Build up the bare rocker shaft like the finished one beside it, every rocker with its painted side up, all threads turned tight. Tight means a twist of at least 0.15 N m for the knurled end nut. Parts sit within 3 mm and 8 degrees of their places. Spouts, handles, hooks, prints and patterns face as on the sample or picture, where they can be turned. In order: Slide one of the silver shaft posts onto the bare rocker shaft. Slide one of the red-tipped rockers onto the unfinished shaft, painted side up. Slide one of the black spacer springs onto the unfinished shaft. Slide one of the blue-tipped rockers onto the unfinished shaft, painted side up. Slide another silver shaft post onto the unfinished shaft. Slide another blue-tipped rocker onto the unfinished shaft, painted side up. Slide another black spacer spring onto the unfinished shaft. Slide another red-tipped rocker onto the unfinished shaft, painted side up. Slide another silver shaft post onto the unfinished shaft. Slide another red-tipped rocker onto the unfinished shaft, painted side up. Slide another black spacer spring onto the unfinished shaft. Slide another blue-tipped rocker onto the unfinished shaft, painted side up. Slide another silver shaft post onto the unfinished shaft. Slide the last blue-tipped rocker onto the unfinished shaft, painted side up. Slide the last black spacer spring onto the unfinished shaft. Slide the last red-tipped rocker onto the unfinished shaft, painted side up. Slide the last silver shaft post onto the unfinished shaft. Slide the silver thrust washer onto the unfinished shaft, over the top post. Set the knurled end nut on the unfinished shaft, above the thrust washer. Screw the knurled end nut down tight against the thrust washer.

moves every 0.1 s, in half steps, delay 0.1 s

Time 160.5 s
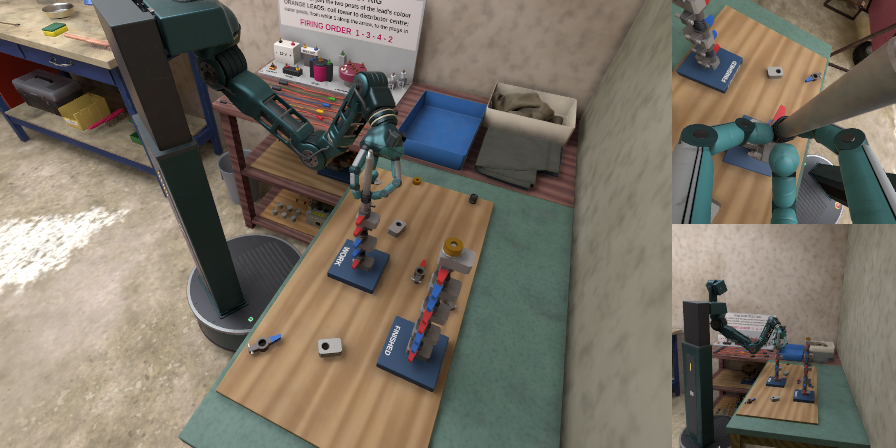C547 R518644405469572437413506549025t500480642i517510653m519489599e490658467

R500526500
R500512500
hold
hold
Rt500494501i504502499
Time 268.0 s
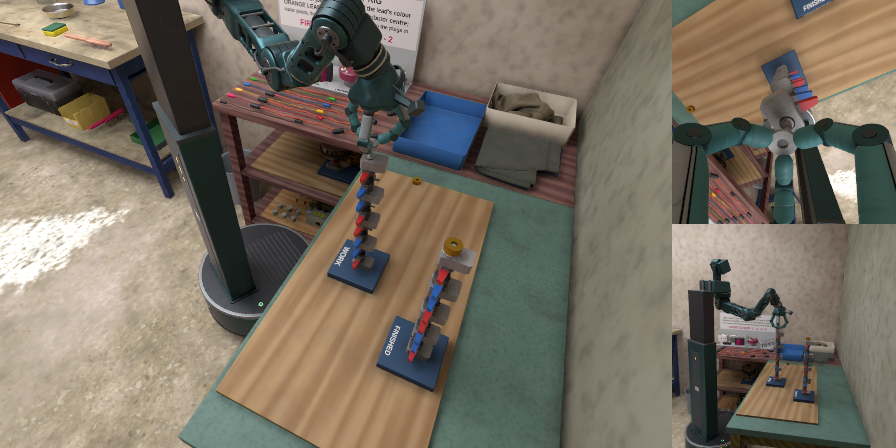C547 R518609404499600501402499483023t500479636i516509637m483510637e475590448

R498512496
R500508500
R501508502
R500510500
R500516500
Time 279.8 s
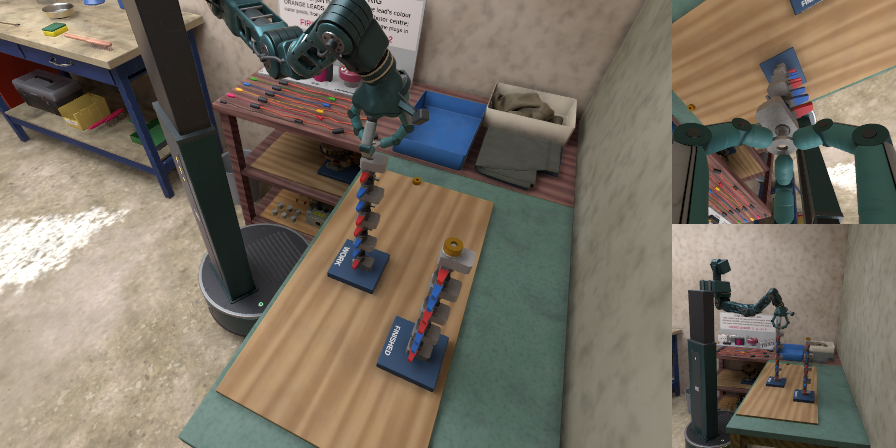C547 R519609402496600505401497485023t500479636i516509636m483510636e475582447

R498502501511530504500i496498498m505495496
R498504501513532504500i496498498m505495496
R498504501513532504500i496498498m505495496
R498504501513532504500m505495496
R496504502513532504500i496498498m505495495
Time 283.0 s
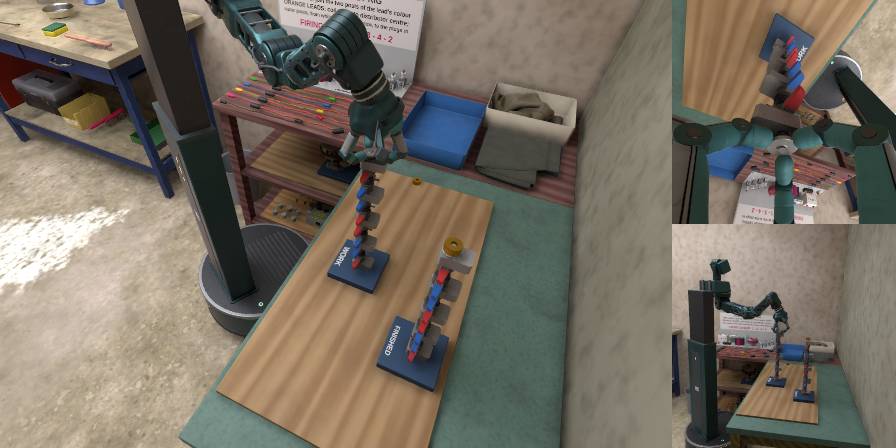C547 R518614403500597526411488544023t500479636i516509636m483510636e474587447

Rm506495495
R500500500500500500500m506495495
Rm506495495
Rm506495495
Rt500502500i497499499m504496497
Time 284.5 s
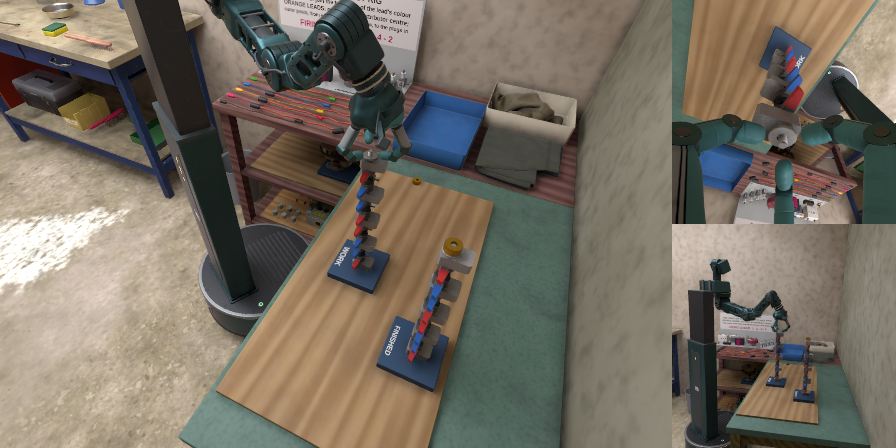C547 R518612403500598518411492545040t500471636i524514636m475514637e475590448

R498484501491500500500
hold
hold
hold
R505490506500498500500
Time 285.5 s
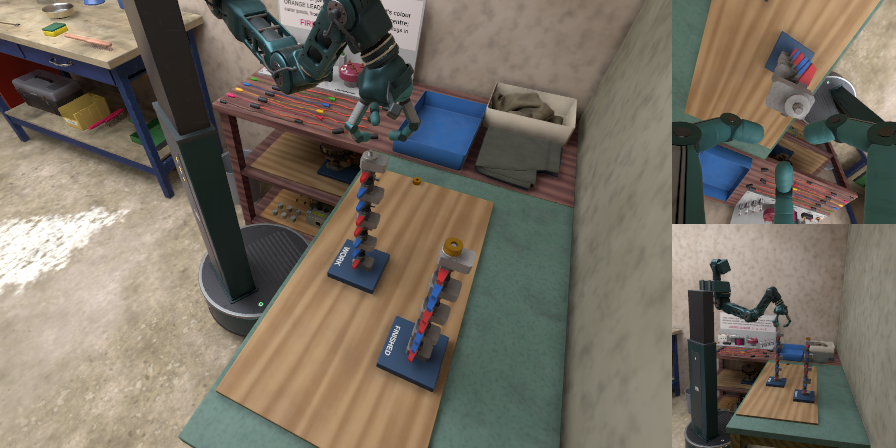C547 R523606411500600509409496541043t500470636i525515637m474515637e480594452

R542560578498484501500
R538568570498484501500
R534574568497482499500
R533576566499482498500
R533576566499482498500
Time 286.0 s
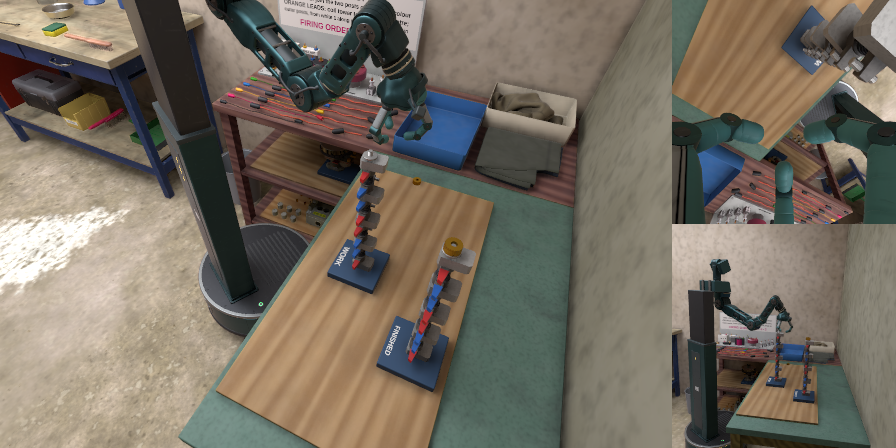C547 R534623431499600505404497527043t500470636i525515637m474515637e487613465

R535576565497480499500
R534578563497480499500
R533578562499482498500
R533578562499482498500
R533578562499480498500
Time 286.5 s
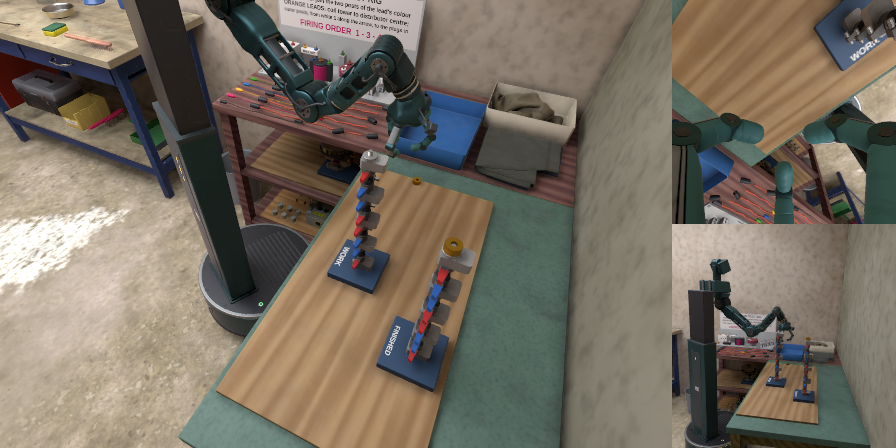C547 R544644448499600503400498510043t500470636i525515637m474515637e487628479

R536578562497480499500
R537578564497480499500
R537578564499480498500
R536576562499480498500
R536576562499480498500
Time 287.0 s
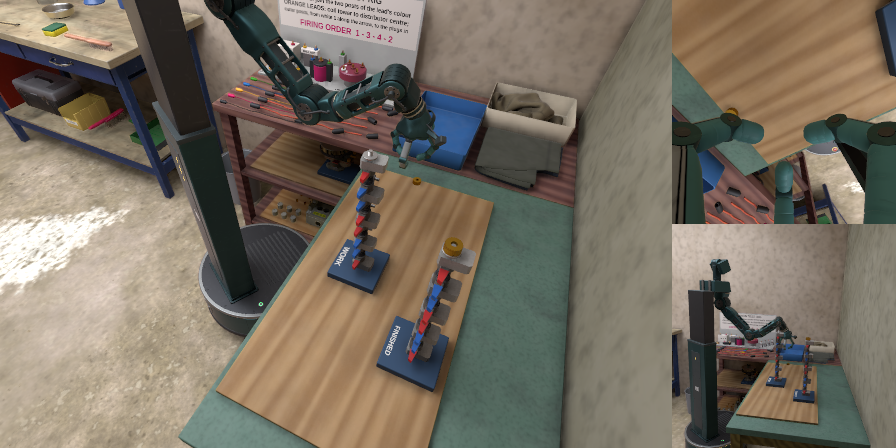C547 R554665465499600501400499491043t500470636i525515637m474515637e486637492

R538576562499480498500
R539576563499480498500
R539574563501480497500
R537570560501480497500
R534562554499482498500
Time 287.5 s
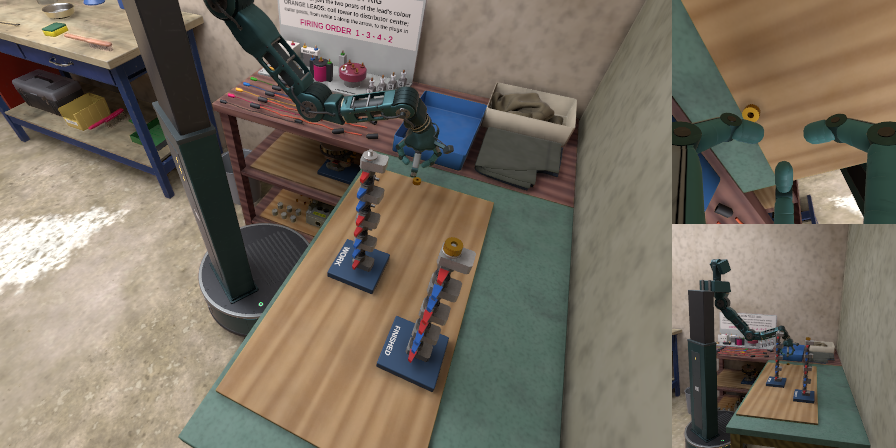C547 R564686482499600500404499472043t500470636i525515637m474515637e487639500

R525544541499488498500
R515528526502492499500
R508512512
R502504504
R500500500499500498500
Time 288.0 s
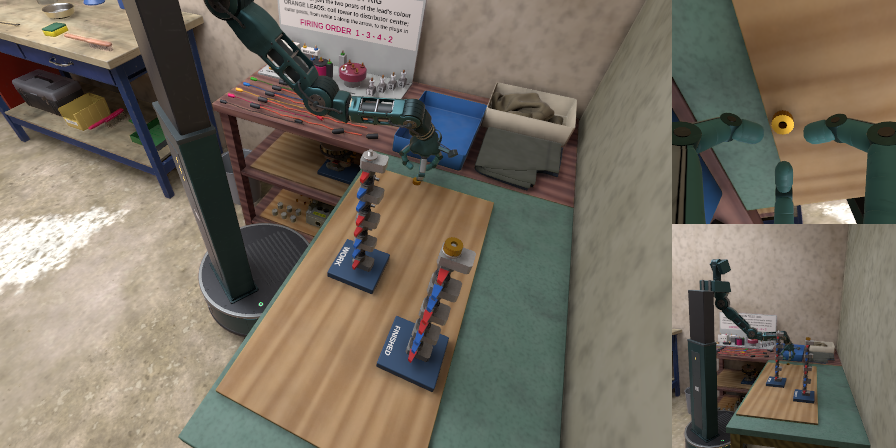C547 R571697491499600500407499462043t500470636i525515637m474515637e491636503

hold
hold
R500512500
R500528500
R500538500
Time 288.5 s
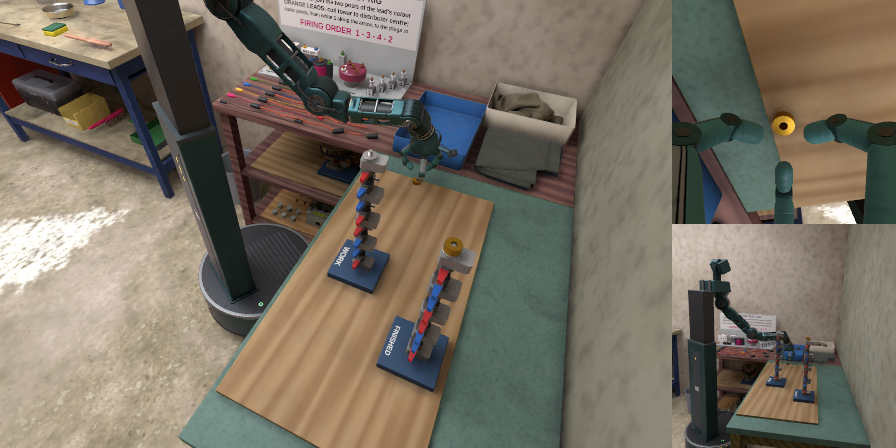C547 R571698491500600500407500462043t500470636i525515637m474515637e491637504

R500542500
R500538500
R500526500
R500512500
hold
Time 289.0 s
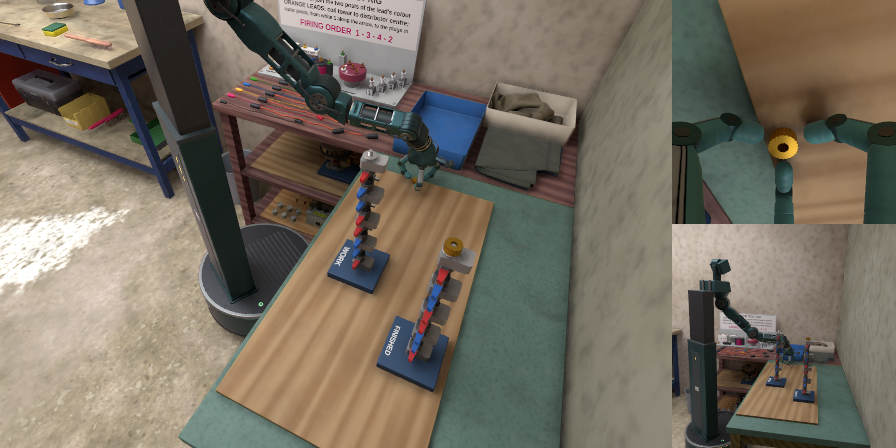C547 R571707491500600500407500462043t500470636i525515637m474515637e493635503

hold
Rt500504500i497499500m503498500
Rt500506500i496497500m505497500
hold
Rt500504500i496497500m505497500
Ri496497500m505497500
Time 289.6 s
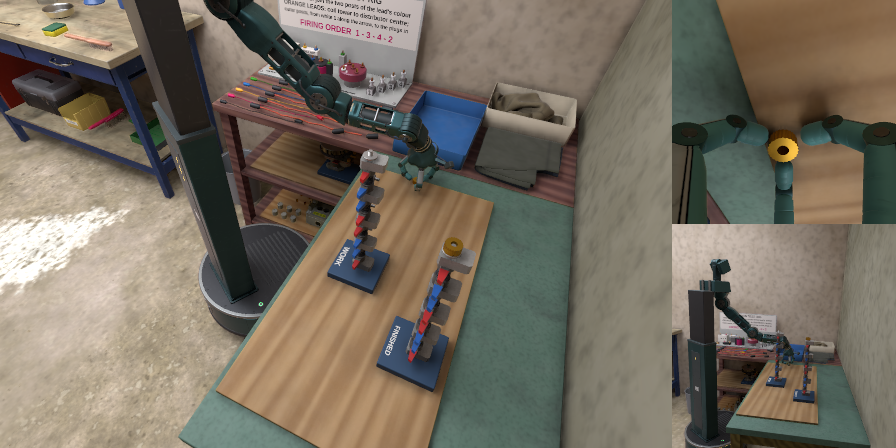C547 R571708491500600500407500462034t500475636i522513637m478513637e493635503

Rt500502500i496497500m505497500
Rt500503500i496497500m505497500
Rt500503500i496497500m505497500
Rt500504500i500500499m500500499
Rt500503497i493496495m507496495
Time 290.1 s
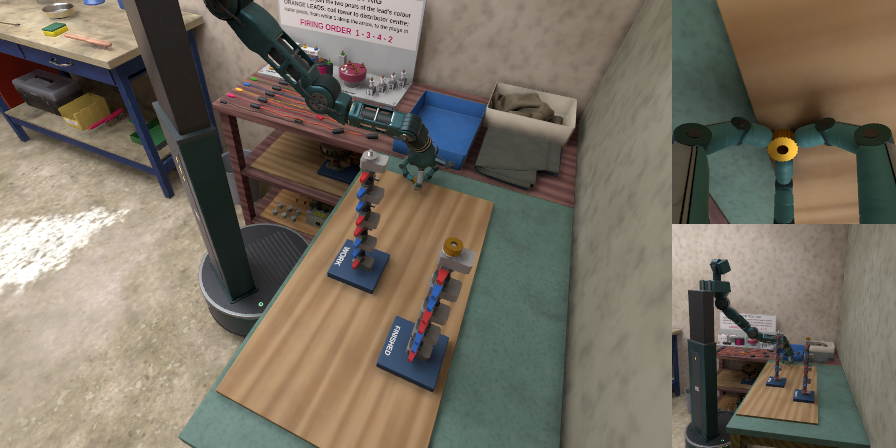C547 R571708491500600500407500462024t500478637i517510637m483510637e493635503

Rt500508494i486492490m514492489
Rt500512491i481489486m519489485
hold
hold
R500496500
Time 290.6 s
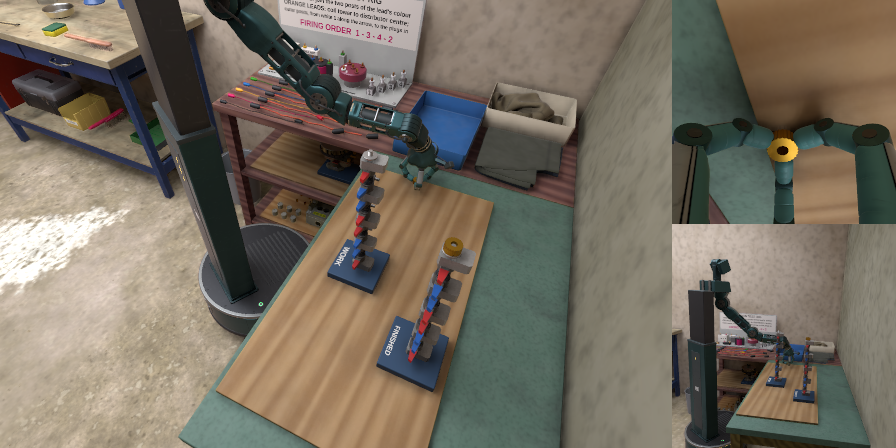C547 R571708491500600500407500462022t500480635i516510636m484509636e493635503

R500486500e502484499
R500470500e502468499
R500456500e500458500
R498448501e498458501
R498446501e498458501
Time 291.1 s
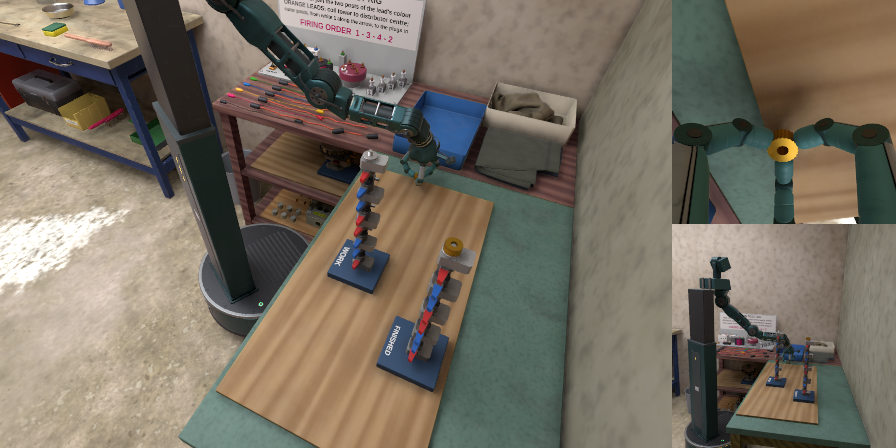C547 R571702491500600500407500462022t500480635i516510636m484509636e493630503

R501450502e500456500
R500454500e500456500
R500456500e502456499
R500456500e500456500
R500458500e502456499
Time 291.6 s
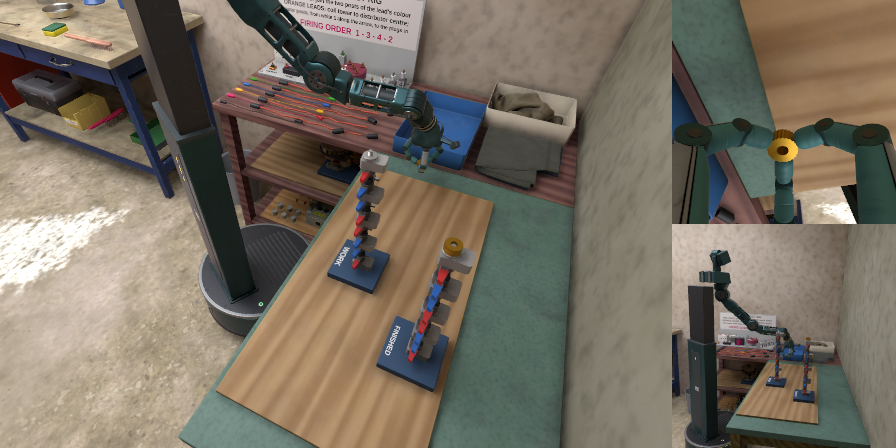C547 R571688491500600500407500462022t500480635i516510636m484509636e492618503

R500460500e502456499
R500468500e504454498
R500484500e504468500
hold
hold
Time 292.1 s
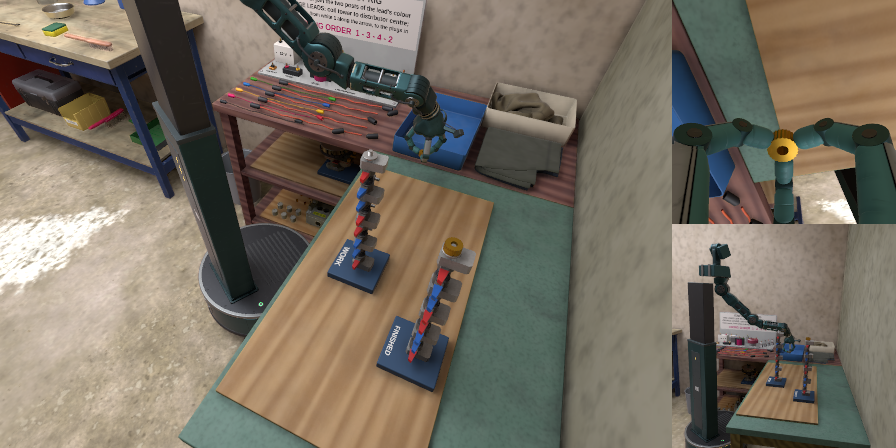C547 R571680491500600500407500462022t500480635i516510636m484509636e493606503

R500498500
hold
hold
R497492495
R492484484500498500500
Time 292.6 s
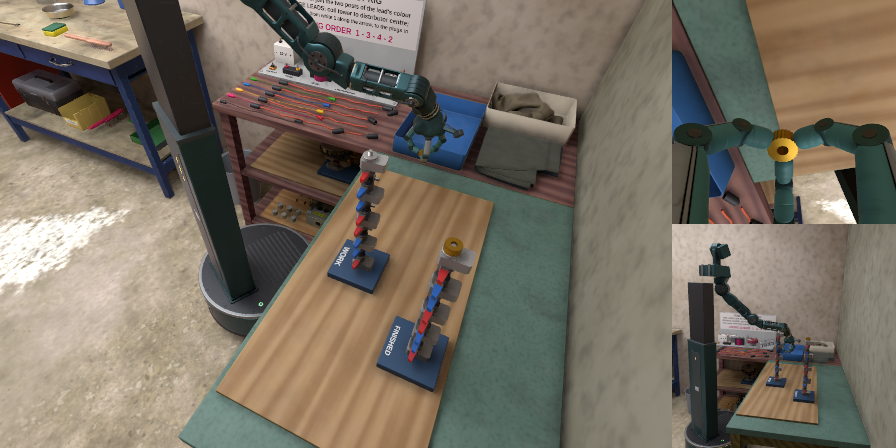C547 R571680491500600500407500462022t500480635i516510636m484509636e493607503

R483468466500496500500
R473450446500494500500
R466436432500492500500
R465430426501490502500
R465428426501492502500
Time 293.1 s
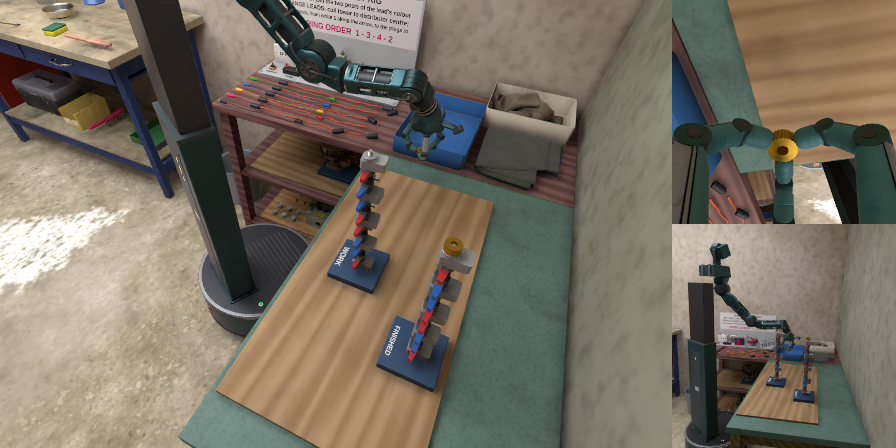C547 R565670481501600500409500458022t500480635i516510636m484509636e488610498

R467426425500492500500
R467426425500492500500
R467426425501494502500
R467426425499494503500
R467424425499494503500
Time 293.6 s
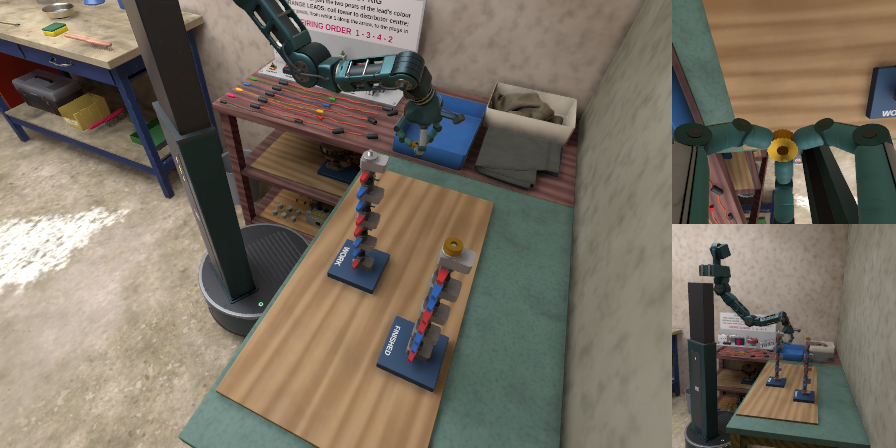C547 R556650461500600500412501452022t500480635i516510636m484509636e486606487

R467426427501496502500
R467426427500496500500
R465428426500496500500
R464428424
R464430424501498502500
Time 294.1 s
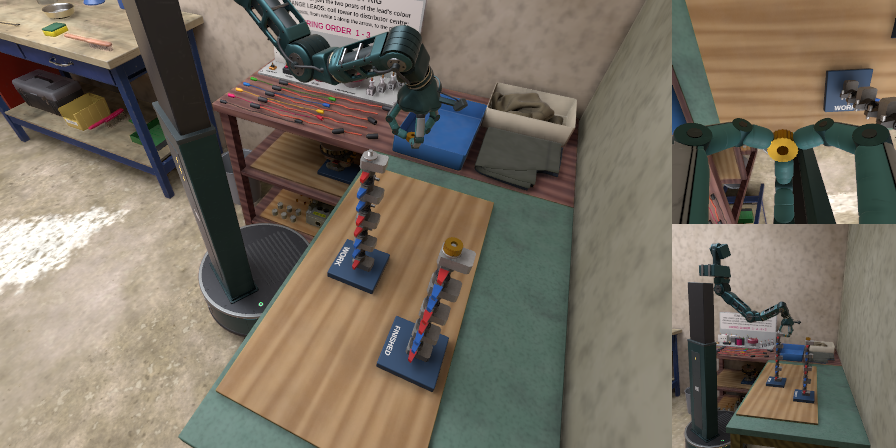C547 R546630440500600500415500448022t500480635i516509636m484509636e485596473

R462432425
R458434425500498500500
R454438422500496500500
R449446421498496501500
R441456423498494501500
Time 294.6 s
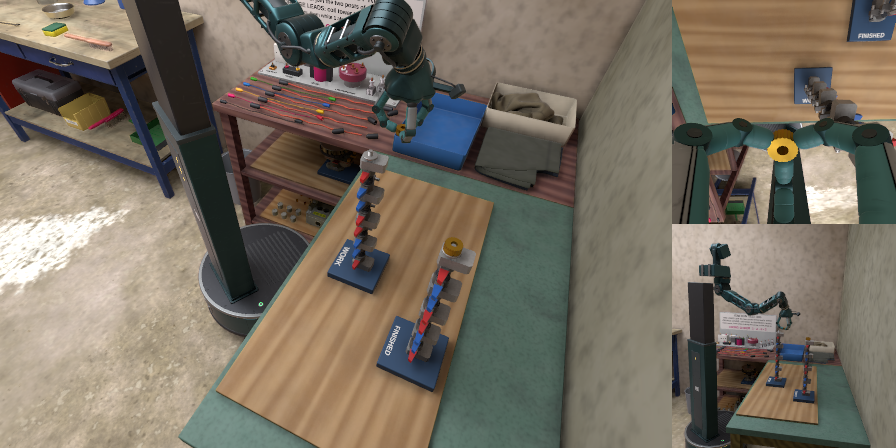C547 R535612420500600501416500446022t500480635i516509636m484509636e482579458

R433474426500488500500
R430492432500482500500
R439506450500482500500
R457510468500486500500
R478510487498492501500
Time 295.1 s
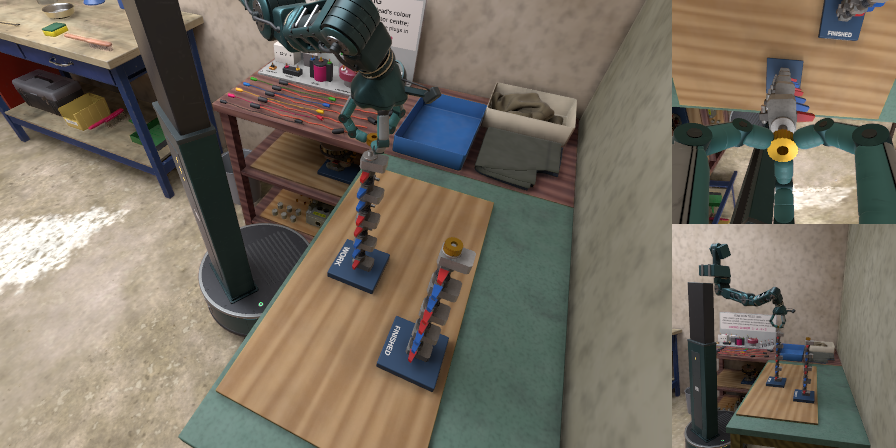C547 R518607401500600501423500436022t500480635i516509636m484509636e473562447

R492504497
hold
R501498502500500500500
R500500500
R504500504
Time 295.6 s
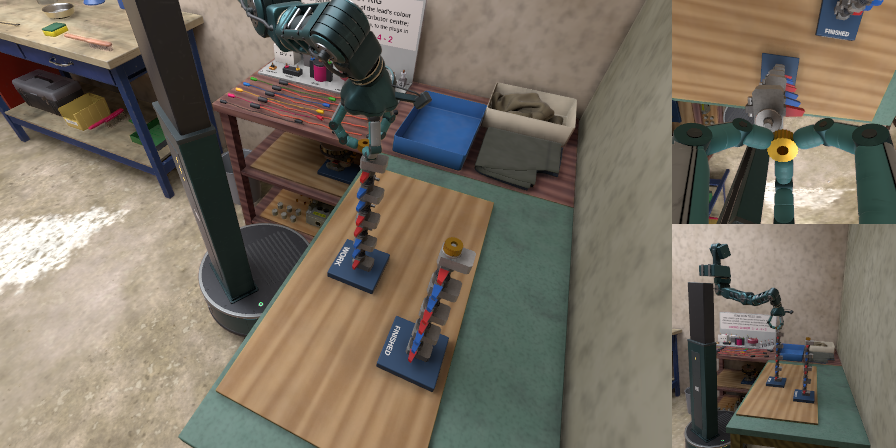C547 R515608400500600500426500433022t500480635i516509636m484509636e472561446

R510500511500498500500
R517502516502496499500
R517508516503494501500
R513510512
R504508504500498500500
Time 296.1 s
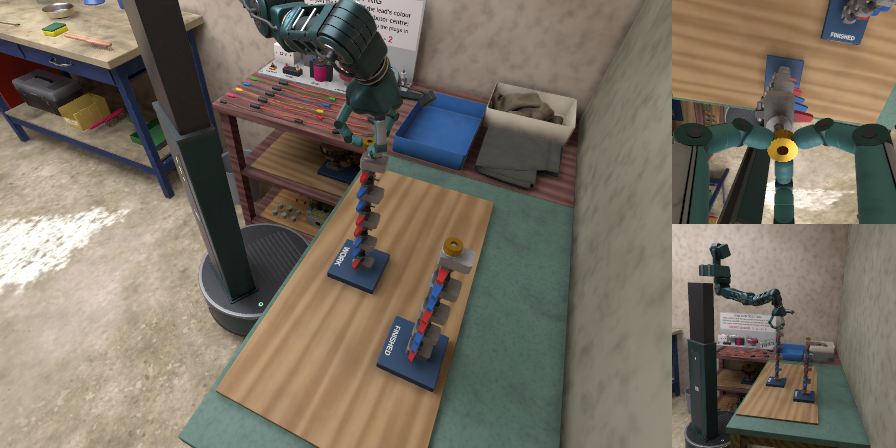C547 R518609402500600501427500431022t500480635i516509636m484509636e474561447

R498508501
R497506499
R499506498
R500508500
R501508502
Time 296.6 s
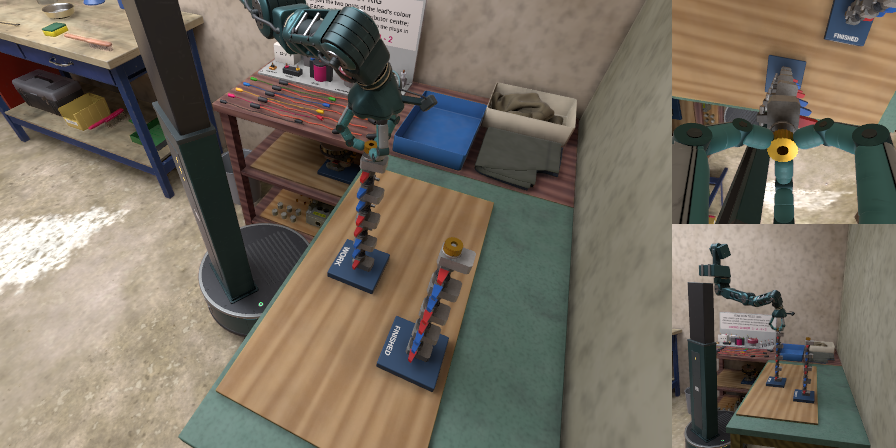C547 R518611403500600501428500431022t500480635i516509636m484509636e474562447

Ri482491486
R500500500
hold
Ri482491486
R500500500500502500500t500510494i484492489m516491488
R501500502499504498500t500508495i485493490m515492489
R501500502499510498500i487494491m514493490
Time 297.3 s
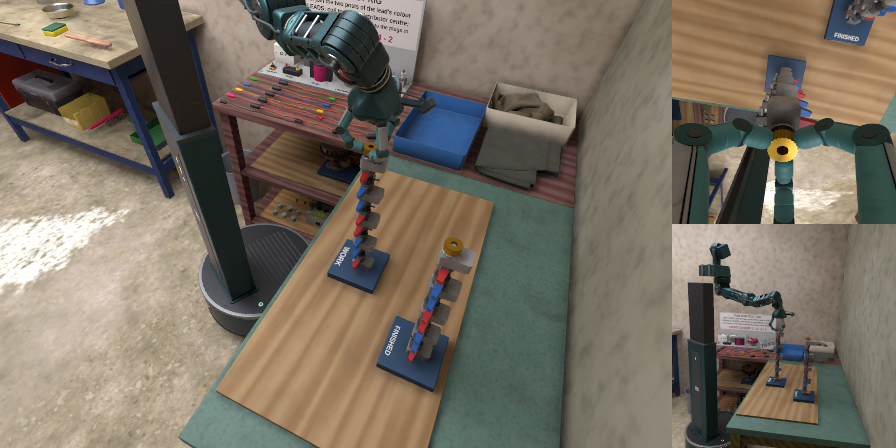C547 R518612403499600501428500431022t500480636i516509636m484509636e474563447

R501500502500520500500t500507496i487494492m513493491
R501500502500542500500t500506496i488495492m512494491
R501500502500570500500i489495493m512494492
R501500502500588500500i489495493m512494492
R503500501500594500500i489495493m511494492
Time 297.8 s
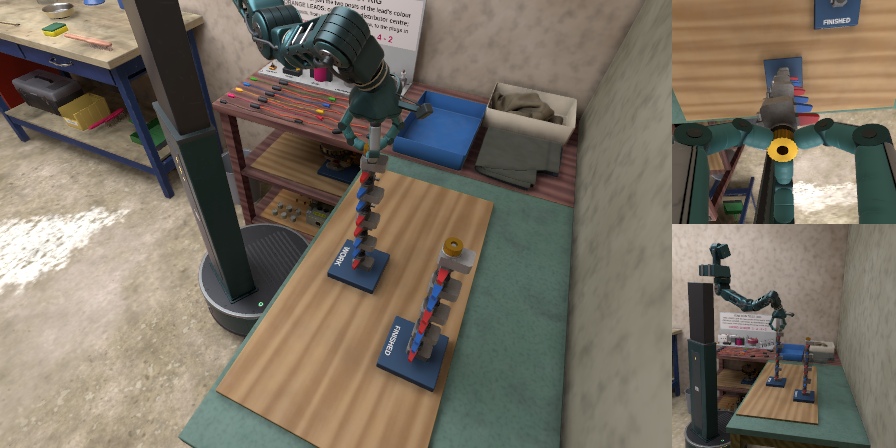C547 R518612403500600501409500457022t500480636i516509636m484509636e472576450

R503500501500594500500i489495493
R502500499500592500500i489495493
R502500499498592501500i489495493
R502500499498592501500i489495493m512494492
R502500499500570500500i489495493m512494492
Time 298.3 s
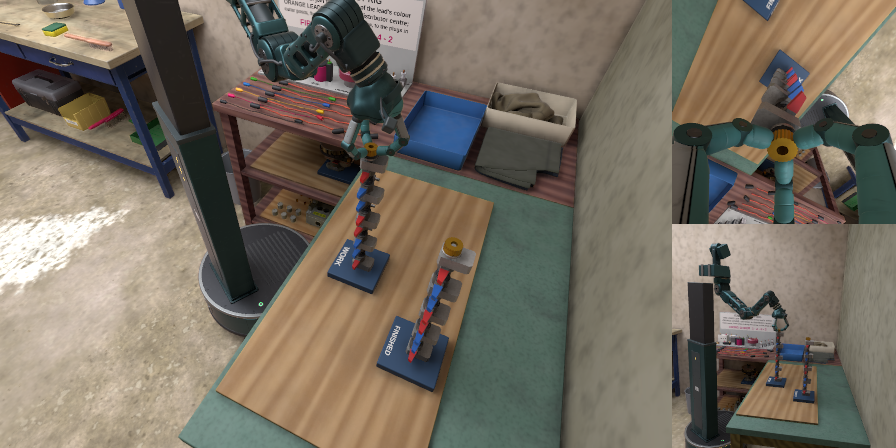C547 R518612403500600501409500541022t500480635i516509636m484509636e472590457

R501500497500532500500i489495493m512494492
Ri489495493m512494492
Ri489495493m512494492
Ri489496494m511494493
Rt500503499i495498497m506497497
R501500497500496500500t500499500i499500500m501500500
R501500497500480500500i501500500m499500500
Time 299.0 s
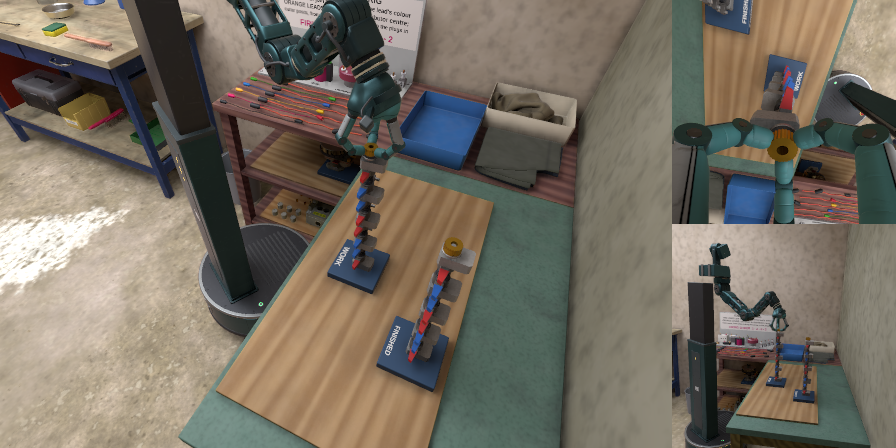C547 R518612403501600500427500568022t500480636i516509636m484509636e474592460

R499502498501458502500t500498500i501501500m498501500
R500502500501430502500t500498500i502501500
R500502500501406502500t500497500m498501500
R499500498500392500500i502501500
R500498500499388498500t500500499
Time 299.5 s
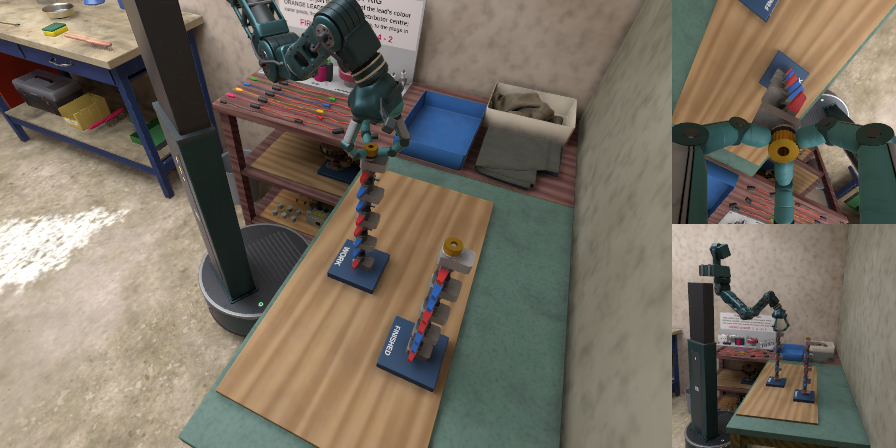C547 R518613403499600500403499525027t500477636i519511637m482511637e472588456

R500498500501396497500t500501500m499501500
R500498500502406499500
R500500500500418500500t500500501
R500500500500450500500
R501500502500482500500
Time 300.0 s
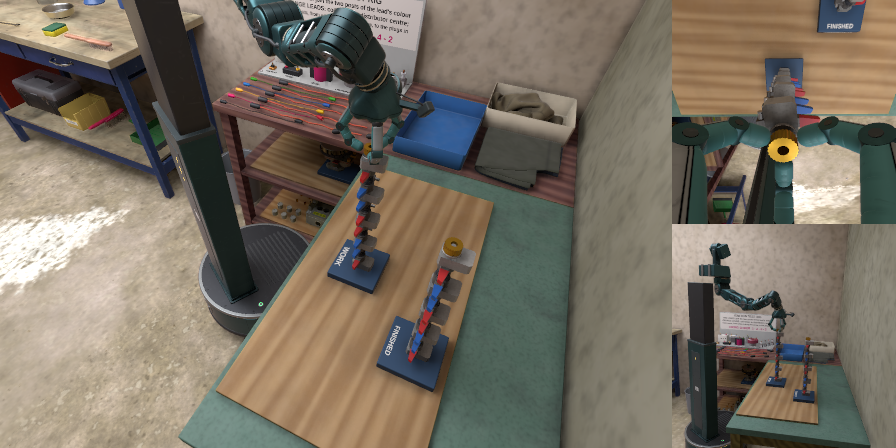C547 R518613403500600500421500438030t500476636i520512637m480512637e473569448

Rm499500499
R498500501
R497500499500502500500t500503500i497499500m503498500
R499500498500504500500t500505500i496497500m504498500
R500500500500508500500t500505500m504498500
